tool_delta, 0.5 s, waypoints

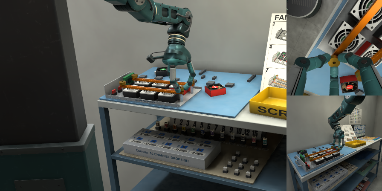R 79 495 1385, 3 100 3, 46 -4 89, 19, tips 0 -18 153, 15 9 152, -16 9 152. Base. Camera 1444, -4 35 94, 99 11 0

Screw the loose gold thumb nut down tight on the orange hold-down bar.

R499501500504498629485t500515493i485491492m517489490
